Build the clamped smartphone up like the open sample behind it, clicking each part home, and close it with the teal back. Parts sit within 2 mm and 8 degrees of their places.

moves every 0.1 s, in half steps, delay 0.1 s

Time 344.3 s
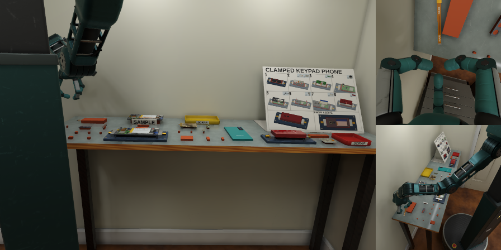C516 R372549514495600507474505403024t500480637i518510636m483510636e413507442

R498494505491496493500
R499498503494498496500
R500498500
hold
hold
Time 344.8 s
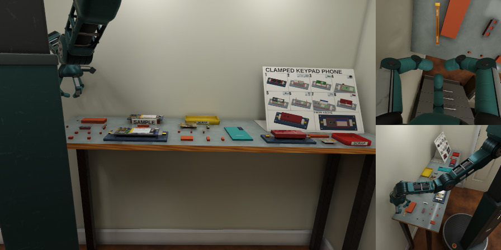C516 R372548514500600500477500403024t500480637i518510636m483510636e410498447

R500502500
R500510500e500512500
R500526500e500528500
R500540500e500542500
R500548500e500546500
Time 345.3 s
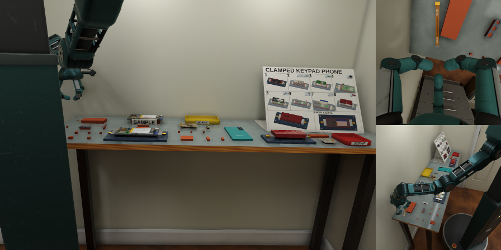C516 R372552514500600500477500403024t500480637i518510636m483510636e410501447

R500552500e502546499
R500548500e502544499
R500538500e500542500
R500522500e500534500
hold
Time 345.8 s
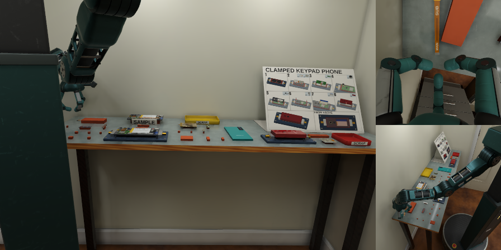C516 R372565514500600500477500403024t500480637i518510636m483510636e410513447

hold
hold
hold
hold
R500514500
R499528503500502500500
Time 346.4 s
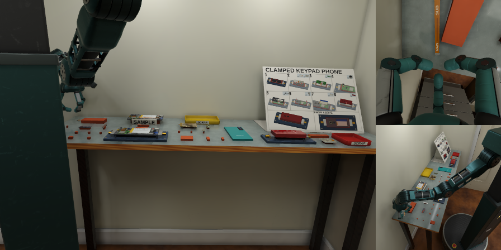C516 R372565514500600500477500403024t500480637i518510636m483510636e410515447

R499534503
R499532503
R500528500
R500522500
R500520500
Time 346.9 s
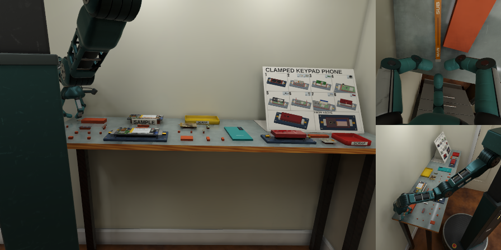C516 R371572515500600500476500403024t500480637i518510636m483510636e410515447

R500516500
R500510500
hold
hold
Rt500503500i498499500m502499500
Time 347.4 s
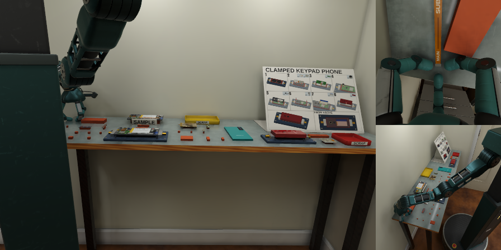C516 R371576515500600500476500403024t500480637i518510636m483510636e410515447

Rt500506500i496498500m504498500
hold
Rt500504500i496498500m504498500
Rt500504500i496498500m504497500
Ri496498500m504498500
Rt500502498i496498497m503498497
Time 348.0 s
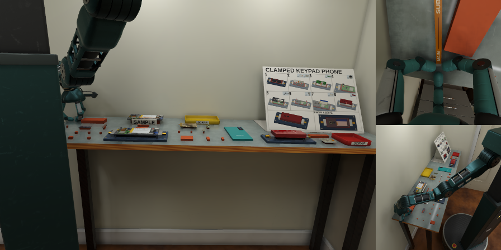C516 R371576515500600500476500403013t500486637i514508637m487507637e410515447

Rt500505495i491495493m506496494
Rt500508493i488493490m509495492
hold
Rt500510494i487493491m505497497
hold
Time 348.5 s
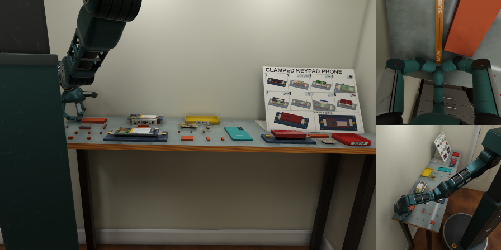C516 R371576515500600500476500403006t500486637i513508637m495503630e410515447

Rm501499500
R500500500
R500492500e499486503
R500476500e499470503
R500458500t500509494i488493491m500500501e499456503
R500448500t500508494i489494492m499500501e500454500
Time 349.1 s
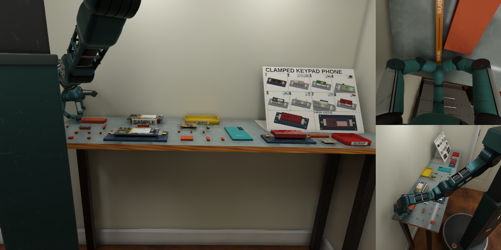C516 R371573515500600500476500403004t500486637i513508637m498501630e410512447

R500442500e500454500
R502448499i490494493m499501501e500454500
R502452499t500507495e500454500
R500458500i491494493m499501501e498454501
R500470500e499454503
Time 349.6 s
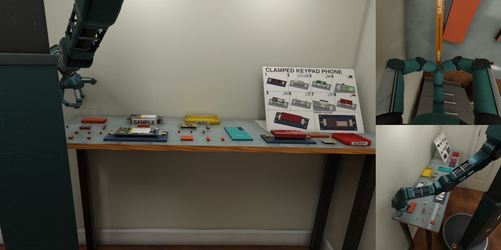C516 R371559515500600500476500403005t500486637i513508637m497502631e410500447

Re498474501
hold
hold
hold
hold
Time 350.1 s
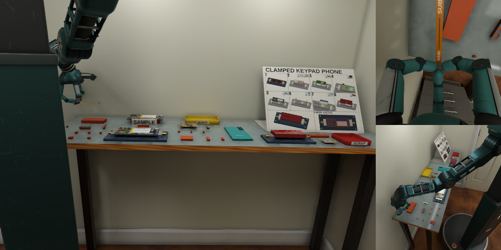C516 R371556515500600500476500403006t500486637i513508637m496502631e410494447

R513500489500502500500
R530500476500504500500
R550504461500506500500
R562504450500506500500
R574508441498508501500
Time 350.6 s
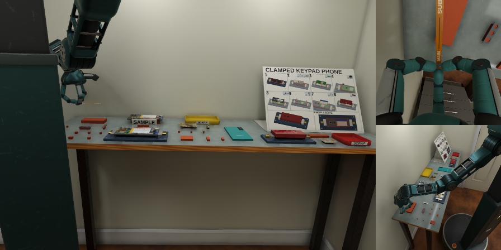C516 R377556510500600500474500403006t500486637i513508637m496502631e414504442

R581506436498508501500
R584508433499508498500
R583508431499510498500
R584508433499510498500
R584508433497508499500
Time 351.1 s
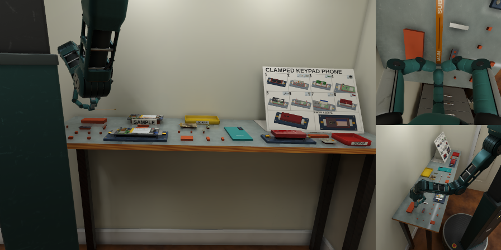C516 R398558493500600501466500406006t500486637i513508637m496502631e430522427

R584508433497508499500
R584508433499510498500
R584508433499510498500
R584508433500508500500
R582508434500508500500
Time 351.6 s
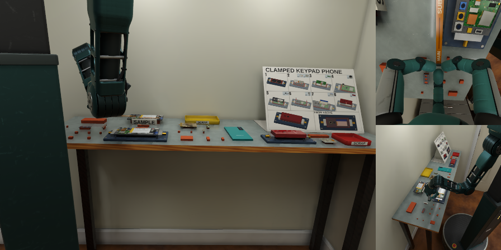C516 R421560475500600500459500409006t500486637i513508637m496502631e445532409

R579506437497508499500
R569506445497508499500
R556508456499506498500
R537512472499504498500
R520516484
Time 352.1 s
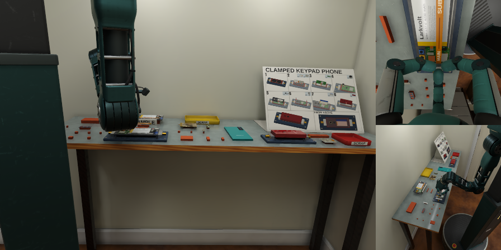C516 R440562459500600500452500412006t500486637i513508637m496502631e457535391

R508514493
hold
hold
hold
R499510503
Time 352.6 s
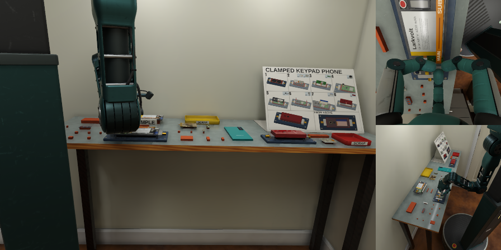C516 R443564457500600500452500412006t500486637i513508637m496502631e459534387

R499518503500498500500
R498518501
R498514501500498500500
R501512502
R501510502t500506496i492495495
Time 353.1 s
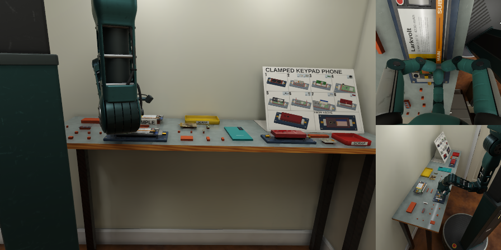C516 R442568458500600499453500412006t500486637i513508637m496502631e459534386

R500506500t500502499i497498499
Rt500499500i501500500
Rt500498500i501501500m499501500
Rt500497500i502501500m498501500
Rt500497500i503502500m497502500
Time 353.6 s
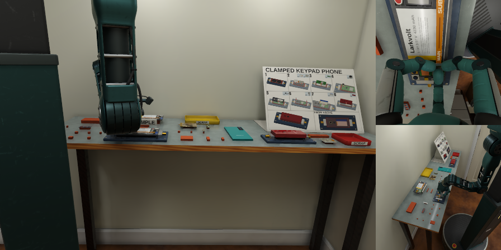C516 R443569458500600500453500412007t500485637i514508637m496502631e459534386

Rt500496500i504502500m493504502
Rm492505503
Rt500499500i502501500m492504504
Ri500500499m495503503
Rm497502502
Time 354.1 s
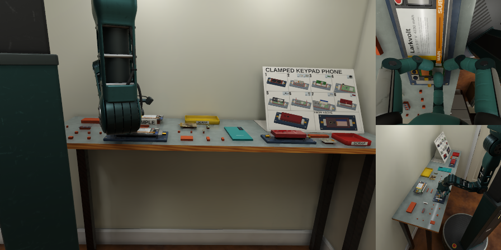C516 R443569458500600500453500412019t500481637i517510637m487508634e459534386

Rt500500499i499499499
Rm499501501
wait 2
R500492500
R504484499t500503500i498499500m502499500
R519488499t500505500i496498500m504498500
R535496502
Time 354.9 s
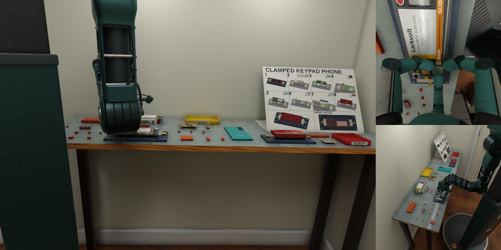C516 R443568458500600500453500412020t500482636i516509636m485509636e459534386

R543500501t500504500i496498500m504498500
R545502501t500504500i496498500m504498500
R545504501t500504500i496498500m504498500
R541504502502500499500t500504500i496498500m504498500
R525508499t500504500i496498500m504498500
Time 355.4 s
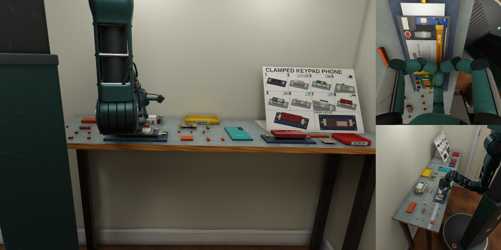C516 R452567458500600499453499412007t500488636i511506636m490506636e459534383

R510512498t500504500i496498500m504498500
R501514497t500504500i496497500m504498500
R499516498t500502499i498499498m503499498
R499524498t500510492i486492488m514492488
R499526498t500518484i476486475m524486475
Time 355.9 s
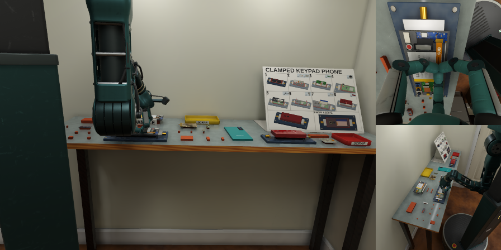C516 R457569458500600501453501412000t500492637i508504637m493504637e458534381

R499524498t500523479i472484467m528484467
Rm528484468
Rt500521481i473484469
hold
R499522498
R499514498e501494496
R499502498e501480496
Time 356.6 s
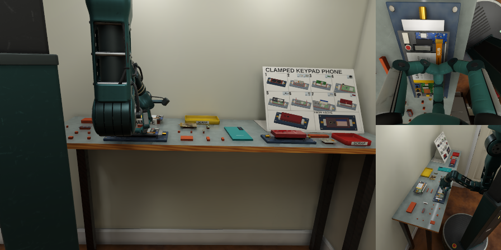C516 R457570458500600502453502412000t500494634i506504634m494504634e458534380

R499482498i473484468e501464496
R499460498e500456500
R499446498t500521479m528484466e499456504
R500450500i473484466e499458503
R500458500e501458502
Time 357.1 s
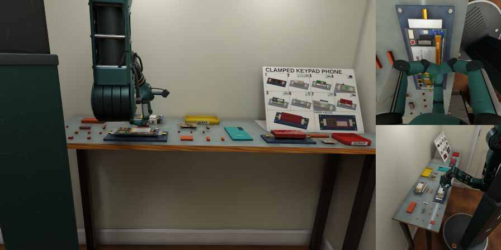C516 R457561457500600500453500412000t500494635i506503636m494503635e459526380

R501462502e500458500
R500460500e500458500
R500460500e500458500
R500460500t500518482i476486472m525486472e500458500
R500460500t500515486i480488478m521488478e500458500
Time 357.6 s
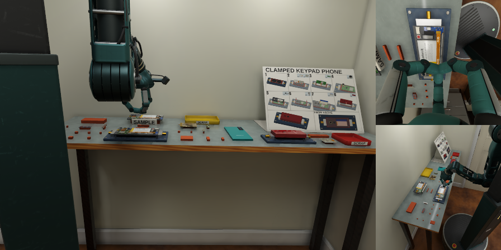C516 R457550457500600500453500412000t500494635i506503636m494503635e459514380

R500462500t500511489i484491483m517490483e500458500
R500472500t500507492i488493488m513493488e501458497
Rt500503496i493496493m508496493e501474497
Rt500499499i498499498m502499498
Rt500498500i501500500m499500500
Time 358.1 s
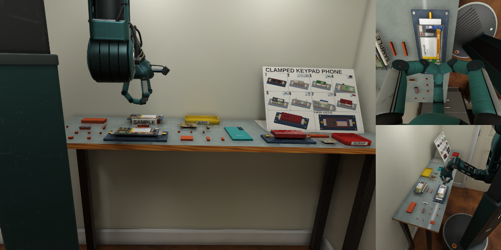C516 R457543457500600500453500412000t500493635i506504635m494503635e459504379

hold
hold
R486504509500508500500
R473510520500520500500t500494502i505503501m496502502
R459518532500532500500t500482504i516509504m484509504
R445524541500542500500t500474505i523513505m476514505
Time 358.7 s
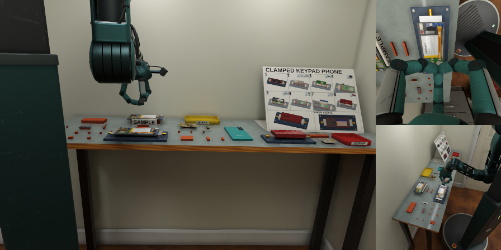C516 R454544459500600500447500415003t500490636i508505636m492504636e459505383

R433530550500550500500t500478504i520512504m479512504
R427532556500556500500
R425532557500560500500t500496500i505503500
R425532557501560502500m499501500
R425532557501558502500t500501500
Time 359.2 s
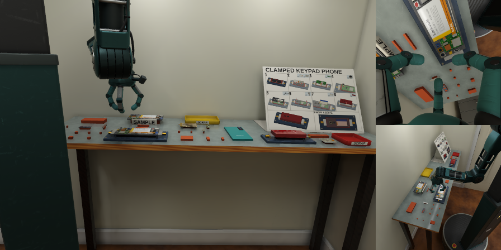C516 R437552473501600500414500448057t500463641i532518641m469518641e450504405

R428532554501556502500t500501500i499500500
R440528545500548500500
R452524537500538500500m501499500
R470522524500524500500
R486522509501512502500
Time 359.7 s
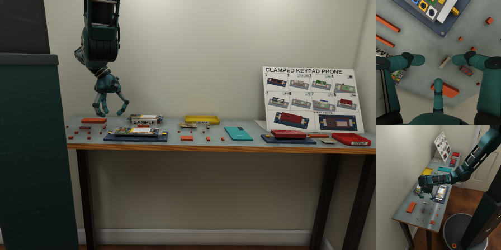C516 R419560486501600500400501492056t500464641i531518640m468518641e435494428

R496514501501506502500
hold
hold
hold
R502514499498498501500
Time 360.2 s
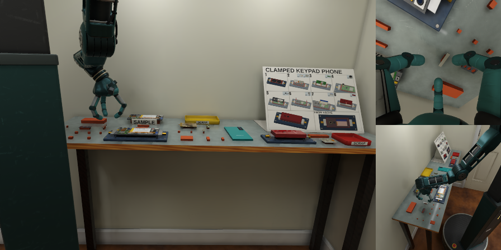C516 R417563487500600500400500499055t500464641i531518640m469518641e433492431

R502528499
R501532502
R501528502
R500522500
R499520498499500498500
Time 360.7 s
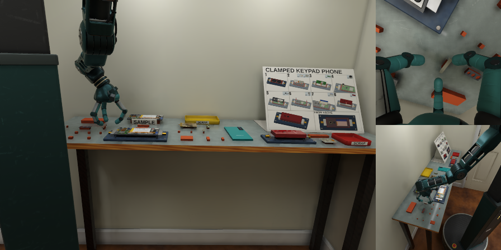C516 R418570487500600499400500498055t500464641i531518640m469518641e432490433

R499518498
R500516500
R500510500
hold
hold
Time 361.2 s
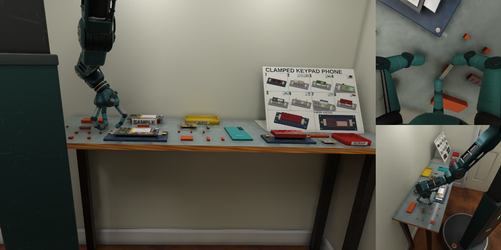C516 R418574487500600499400500498055t500464641i531518640m469518641e430488436

Rt500502497i497498496m502499496
Rt500505496i495497496m504498496
Rm504498496
Ri496498499m504498499
Rm504498499
Rt500501500i499500500m499500500
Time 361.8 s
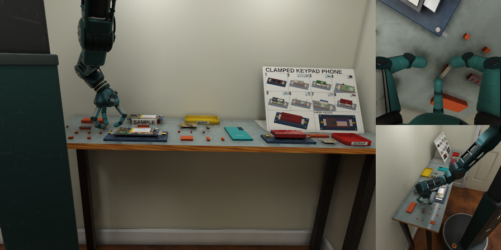C516 R418574487500600499400500498046t500469637i527516637m473516637e430488436

Rt500502500
Rt500503500i501501500
Rt500499500i497498498m501499499
Rt500500499i494497497m504497498
Rt500502498i492496497m506496497
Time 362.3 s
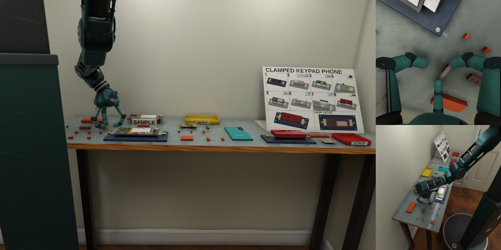C516 R418574487500600499400500498045t500471637i527516637m472516637e430488436

hold
Rt500502499
hold
hold
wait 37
R500484500i494496497
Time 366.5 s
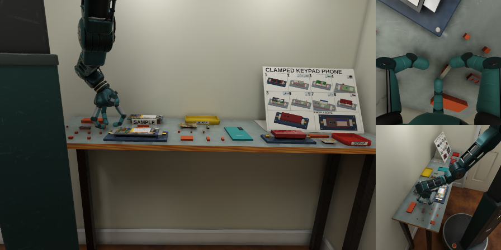C516 R418574487500600499400500498043t500473635i526515637m472516637e430488436

R502468499t500498501i499499499m501500500
R507462495t500500501i496498498m503498499
R515464488t500502500i494497497m505497498
R526476478
R539488467
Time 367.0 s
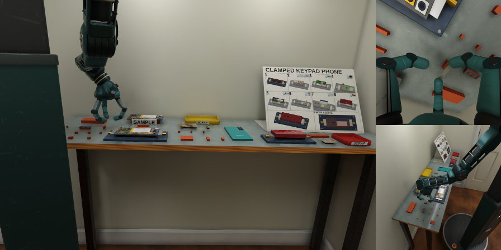C516 R420566486500600499400500498043t500473635i526515637m472516637e433492431

R555492452
R570494440
R580494433
R582492432
R573492437
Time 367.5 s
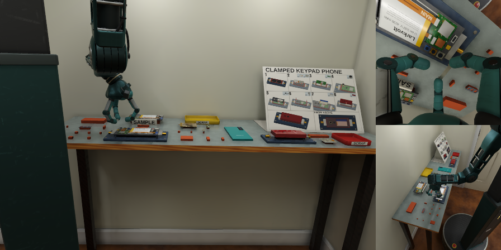C516 R437563471500600499400500498042t500474635i526515637m472516637e446502414

R562496448
R541506466
R521514482
hold
R502504499
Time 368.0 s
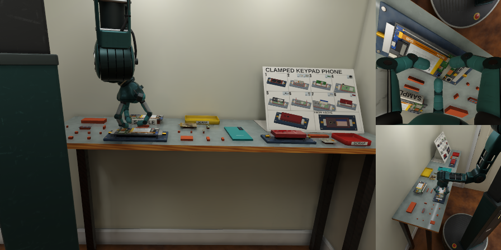C516 R449564461500600499400500498042t500474635i526515637m472516637e454505399

hold
hold
R500508500
R500518500503500501500
R500518500
